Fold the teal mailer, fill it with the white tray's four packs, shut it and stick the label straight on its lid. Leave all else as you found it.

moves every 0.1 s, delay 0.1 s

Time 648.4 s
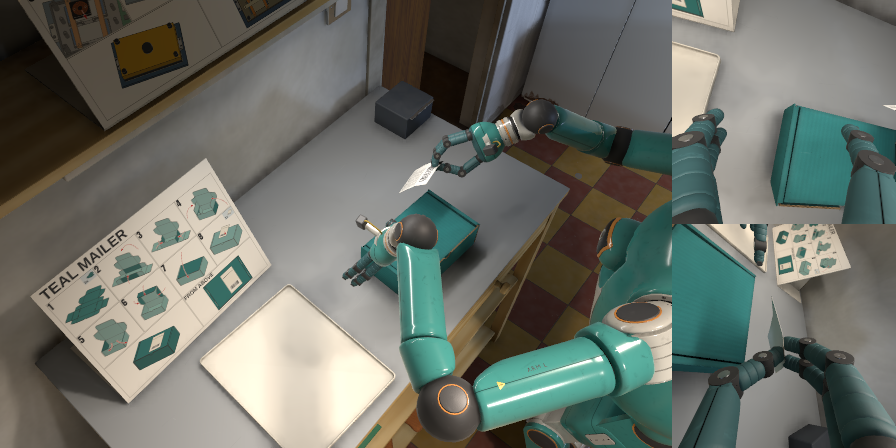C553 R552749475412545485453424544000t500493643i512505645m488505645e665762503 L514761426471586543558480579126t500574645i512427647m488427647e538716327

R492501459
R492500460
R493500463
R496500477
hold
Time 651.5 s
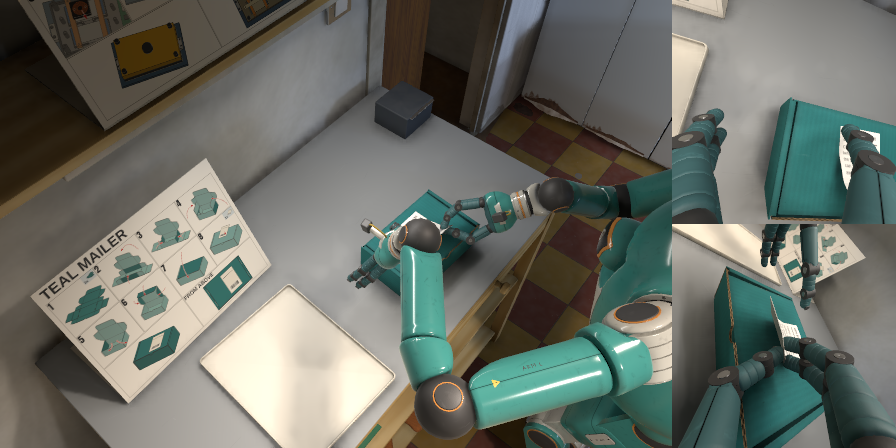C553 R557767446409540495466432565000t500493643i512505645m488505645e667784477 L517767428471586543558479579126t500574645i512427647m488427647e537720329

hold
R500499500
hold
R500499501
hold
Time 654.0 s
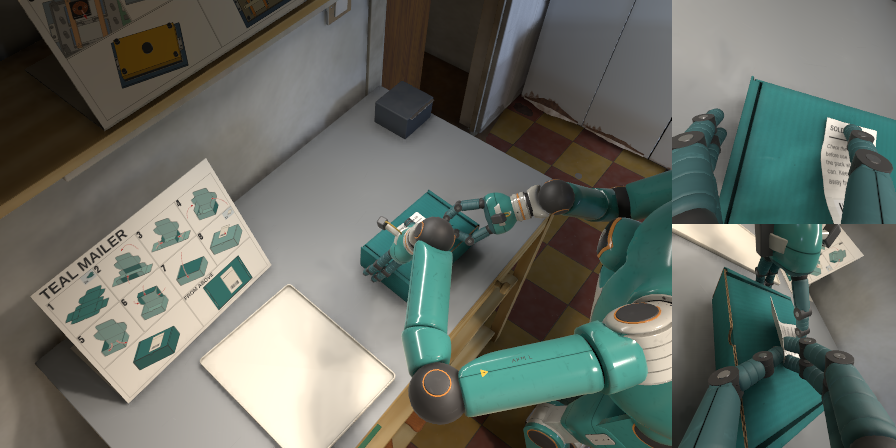C553 R557766446409541497468432566000t500493643i512505645m488505645e666784475 L525776438472585545558477579126t500576645i512427647m488427647e536729337

hold
Rt500509495i500492496m500492496 Lt500493502
Rt500499500i500499500m500499500
Rt500498500i500502500m500502500 Lt500492503
Rt500497500i500503500m500503500
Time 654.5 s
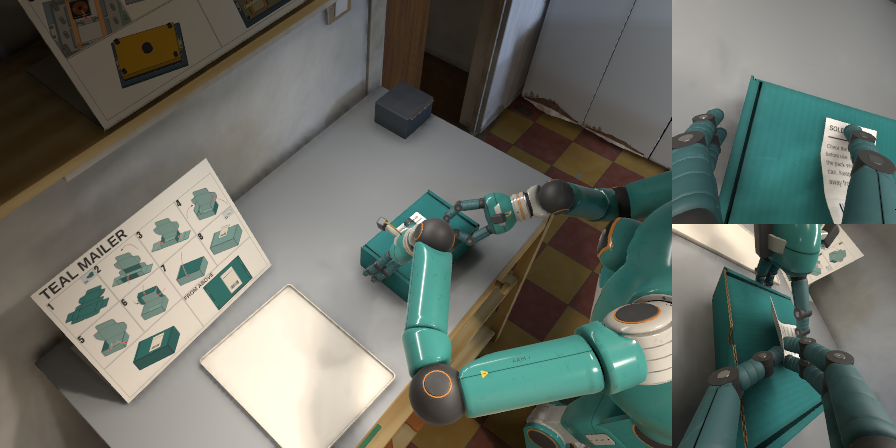C553 R557766446409541497468432566000t500492643i512505645m488505645e666784475 L525776438472584546557476578126t500576644i512427647m488427647e536729337

Rt500497500i500504500m500504500 Lt500491503
Rt500491501i500510501m500510501
Rt500488502i500510501m500510501 Lt500490504
Rt500487502i500509501m500509501
Rt500489502
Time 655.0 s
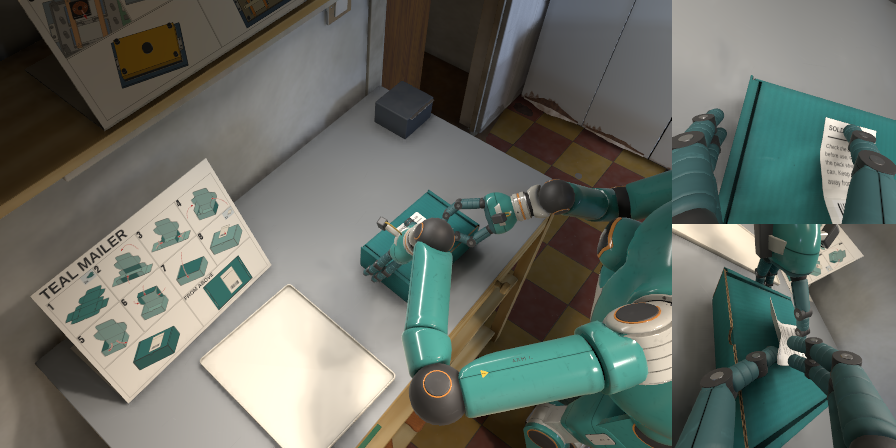C553 R557766446409540497468432566012t500484644i512513646m488513646e666784475 L525776438472584546557476578126t500576645i512427647m488427647e536729337

Lt500490504
Rt500496501m500502500
Lt500490504
Rt500499500
Rt500500501 Lt500490503
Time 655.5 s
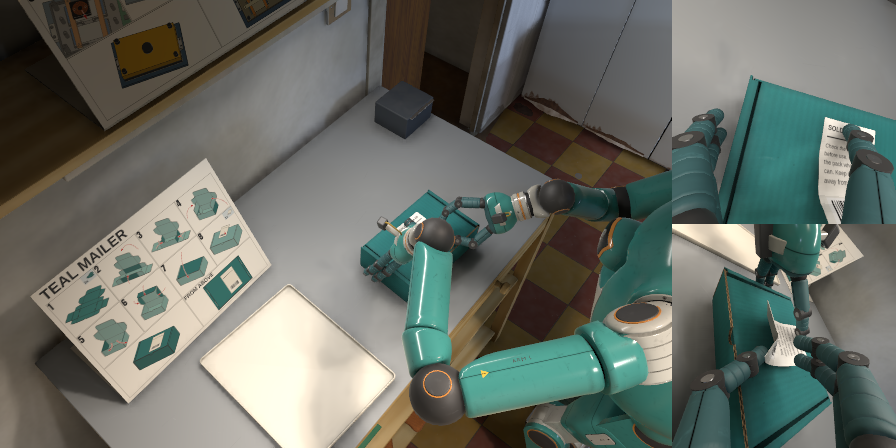C553 R557766446409540497468432566028t500474646i512518646m488519646e666784475 L526776438472584546557476578126t500575645i512427647m488427647e536729337

Rt500501500 Lt500489503
Rt500502500
R506501500t500503500
R519501500t500503500
R529499503500498500500t500503499i500502500m500501500 Lt500489504
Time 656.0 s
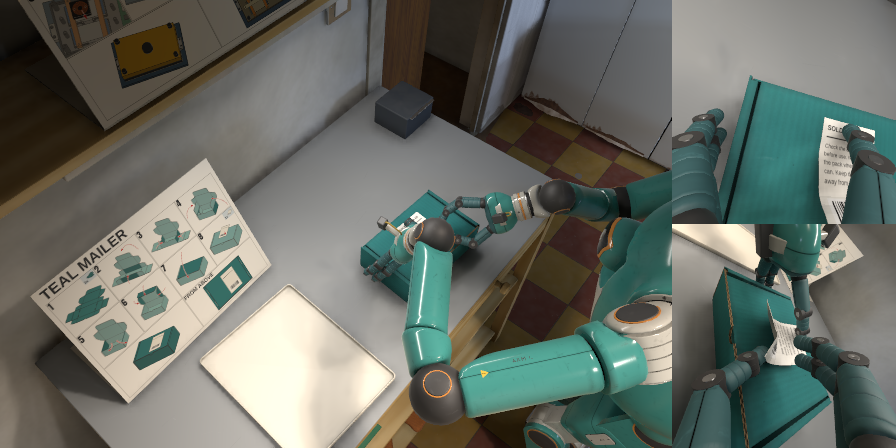C553 R558766446409540497468432566026t500475646i512518646m488519646e667784475 L526776438473584546558476578126t500575645i512427647m488427647e536729337

R531496509500494500500t500503499e529496523
R528495515500491500500t500499499i500504500m500503500e530489534 Lt500488505
R524494521500489500500 L498507499t500488504
R522494522500488500500t500496500i500504500m500504500 Lt500488504
R521492522500488500500t500496500
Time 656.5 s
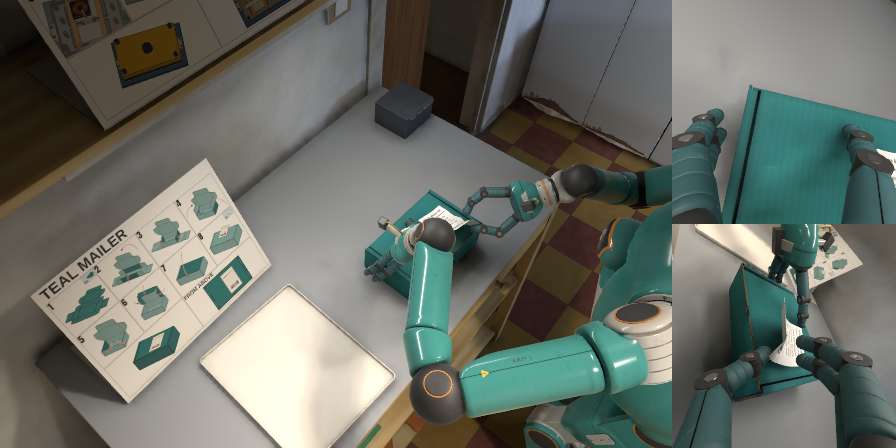C553 R573765452409540487461432562027t500477645i512522646m488521646e682781488 L526776438473584546558476578126t500575645i512427647m488427647e536729337

R522493522500488499500t500494500i500504500m500504500 Lt500488504
R522493522500487500500
R522493521499487500500t500494500i500504500m500504500
R522493521499488500500 Lt500488504
R516495517500491500500
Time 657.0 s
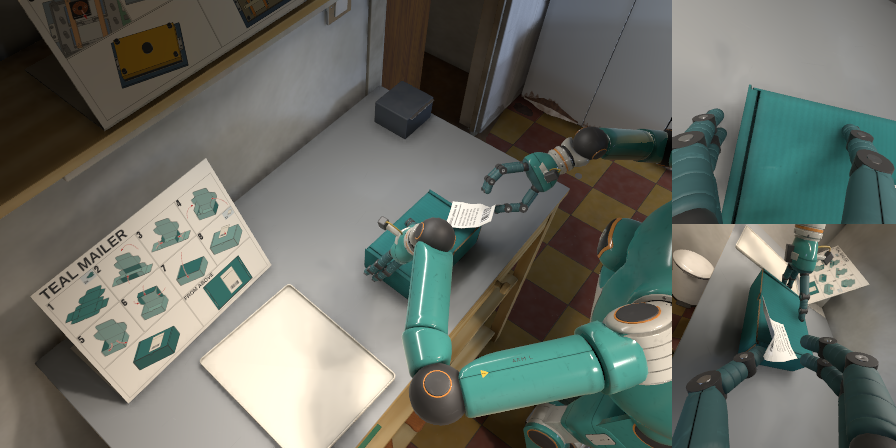C553 R586761463415540466447432551038t500471645i512526646m488526646e701764506 L526776438473584546558476578126t500574645i512427647m488427647e536729337

R507498508
Lt500488504
Rt500501500
hold
Rt500502500
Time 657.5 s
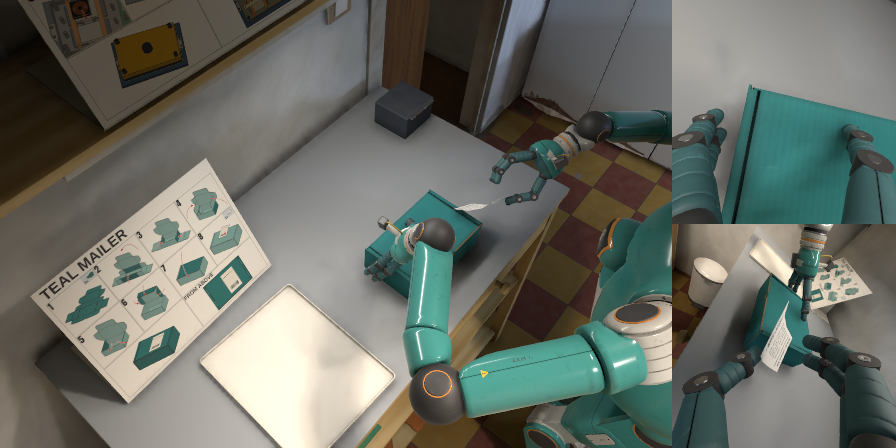C553 R590759467418540460444432546043t500468645i512528646m488528646e707756511 L526776438473584546558476578126t500574645i512427647m488427647e536729337

Rt500502500
R498501500t500502500
Rt500502500
Lt500487504
hold
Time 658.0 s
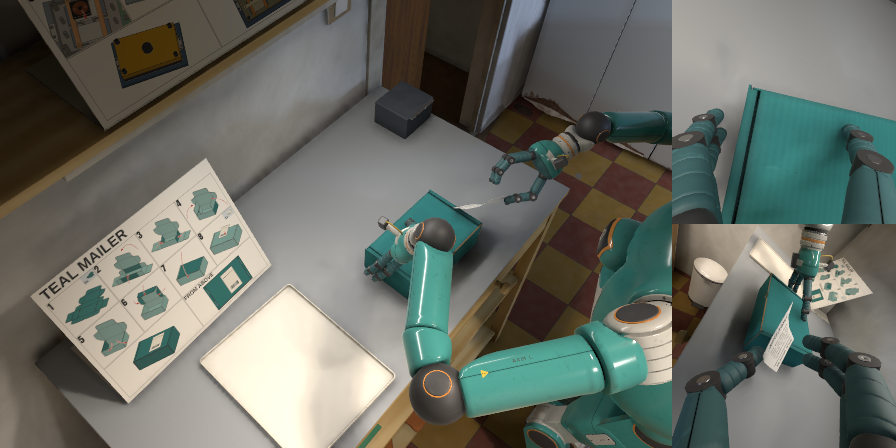C553 R590759467418540460444432546040t500471645i512528646m488528646e707757510 L526776438473584546558476578126t500574645i512427647m488427647e536729337

hold
R500501500t500502500i500499500m500499500
Rt500505499i500497499m500496499
R500502499t500508498i500494499m500494499
R501502499
